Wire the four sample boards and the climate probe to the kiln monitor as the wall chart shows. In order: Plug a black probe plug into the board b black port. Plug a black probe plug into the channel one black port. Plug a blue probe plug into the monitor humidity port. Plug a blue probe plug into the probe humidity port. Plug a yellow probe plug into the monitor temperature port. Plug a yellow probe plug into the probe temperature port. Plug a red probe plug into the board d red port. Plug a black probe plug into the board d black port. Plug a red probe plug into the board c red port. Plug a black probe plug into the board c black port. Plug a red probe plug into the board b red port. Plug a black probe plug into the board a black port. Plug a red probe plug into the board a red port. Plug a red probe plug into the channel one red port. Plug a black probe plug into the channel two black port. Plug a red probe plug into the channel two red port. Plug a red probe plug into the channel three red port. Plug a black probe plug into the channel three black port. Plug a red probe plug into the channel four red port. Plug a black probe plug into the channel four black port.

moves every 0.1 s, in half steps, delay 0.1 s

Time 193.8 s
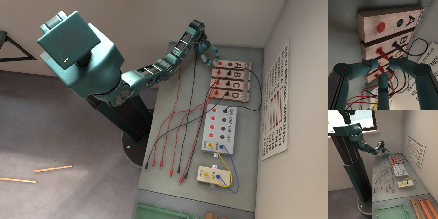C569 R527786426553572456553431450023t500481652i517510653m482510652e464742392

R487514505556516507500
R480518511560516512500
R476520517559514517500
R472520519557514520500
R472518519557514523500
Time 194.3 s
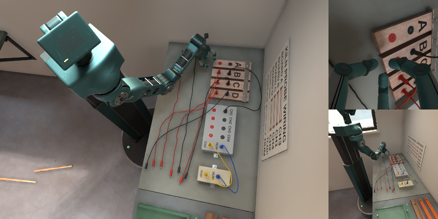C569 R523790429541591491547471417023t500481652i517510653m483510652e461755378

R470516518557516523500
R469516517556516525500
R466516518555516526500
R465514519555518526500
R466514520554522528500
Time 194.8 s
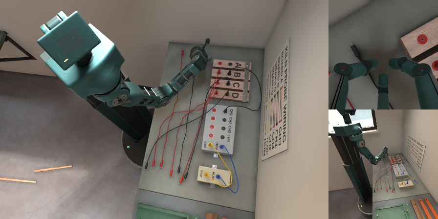C569 R513795435522591535533527410023t500481652i517510653m483510652e453763364

R466514520551524528500
R470514518548526529500
R477516516545528529500
R488514511536526522500
R495512507523520516500
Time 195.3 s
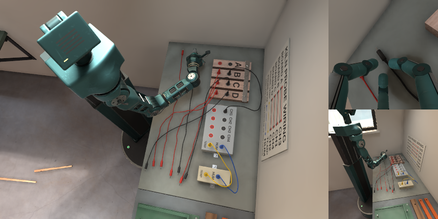C569 R505798441512571570500570429023t500481652i517510653m483510652e441769355

R499506504511510508500
hold
R499500502500500500500
hold
R499500502
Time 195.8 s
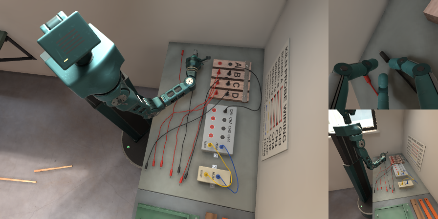C569 R505799443514564576488577437023t500481652i517510653m483510652e439769353

R502504514
R507508529500498500500
R509518536
R509526533500498500500
R504530522
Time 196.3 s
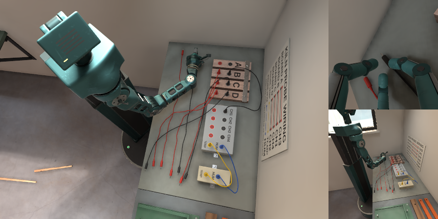C569 R506801448513564576489577437023t500481652i517510653m483510652e442768356

R501528508
R502516501
hold
hold
Rt500509500i491495500m509495500
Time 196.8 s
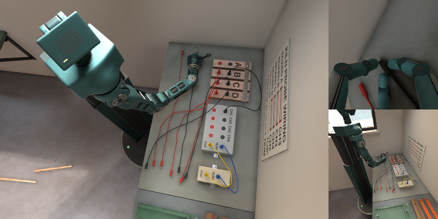C569 R506806451513564576489577437022t500481652i516509652m483510652e445767359

Rt500511500i483490491m516491492
Ri486492492m514492493
Ri489495493m510496494
Ri490496494m510496495
Ri489495494m509496495
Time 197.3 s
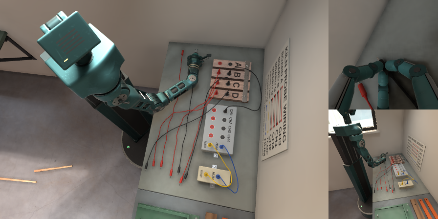C569 R506807451513564576489577437007t500491652i512507651m488507651e445767359

Rt500501500i489495494m509496495
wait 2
Rt500512494i487493493m513493493
Rt500523484i473485480m527485480
Rt500530476i463479465m537479465
Rt500524481
Ri465480467m535480468
hold
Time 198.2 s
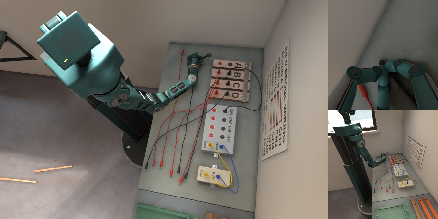C569 R507806451513564576489577437000t500501646i510506651m489506651e445767359

hold
R498506499t500494503m535480467
Rt500492505
Rt500494504
Rt500499501
hold
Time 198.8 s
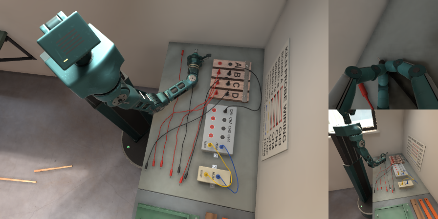C569 R506806451513564576489577437000t500498649i510506651m490506651e445767359

Rt500501500
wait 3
R498490499
R500474500498498499500
R504466501495488489500
R508470499489476480500
R517470497482468473500
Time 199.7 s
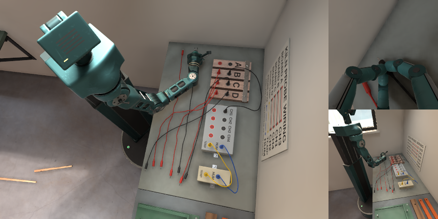C569 R507801450512565575497575434000t500498649i510506651m490506651e445767359

R528468495475466466500
R539472490470466462500
R545474488468466463500
R551476487465468466500
R553478483464472465500
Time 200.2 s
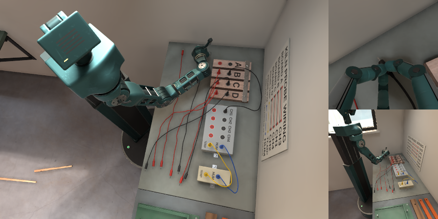C569 R516794448514579560541551424000t500498649i510506651m490506651e457761364

R554480482462472464500
R554480482461472465500
R551480482460474467500
R550482481458474466500
R548482480457474467500
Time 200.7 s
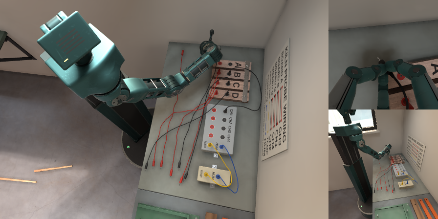C569 R531789442530589535570505429000t500498649i510506651m490506651e470750373

R549482478457474470500
R548486477457474470500
R546490476457472470500
R542494475457472470500
R539500476456472472500
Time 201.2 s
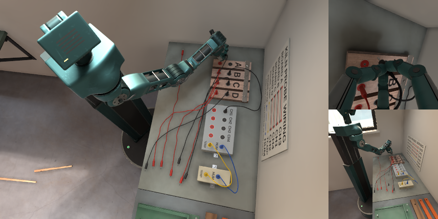C569 R545786435550586510580459456000t500498649i510506651m490506651e477739382

R530514477457470475500
R523522482460468477500
R512526486468472483500
R505522493481482489500
R500514497489492495500
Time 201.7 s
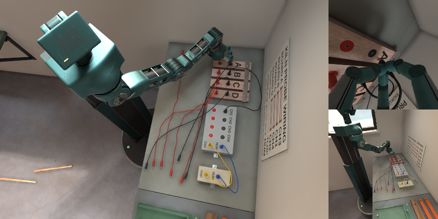C569 R552790430566575498575434496000t500498649i510506651m490506651e477735388

R500504497497498498500
hold
hold
R500500500
hold
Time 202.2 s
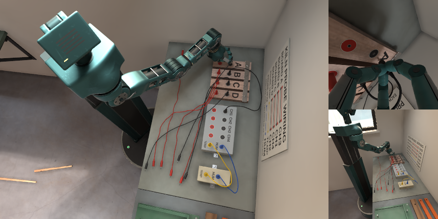C569 R552791430567574498574433500000t500498649i510506651m490506651e476736388

hold
R500506500500500503500
R500512500
R500514500500500503500
R500512500
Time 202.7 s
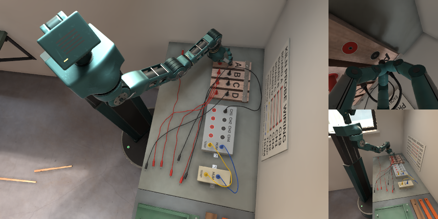C569 R552793430566575498575434499000t500498649i510506651m490506651e476735388

R500512500
R498516499
hold
hold
R500506500
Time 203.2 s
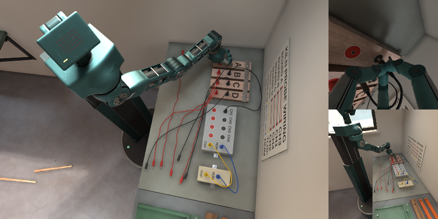C569 R552795430566575498575434499000t500498649i510506651m490506651e477734389

hold
hold
R498514499
R498524499
R500524500
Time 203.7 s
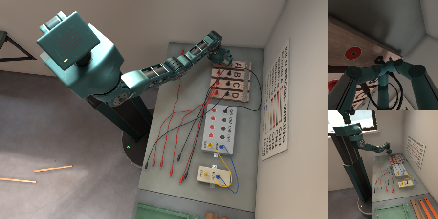C569 R552797430566575498575434499000t500498649i510506651m490506651e477734389

R497526500
hold
hold
hold
R498514499506498499500
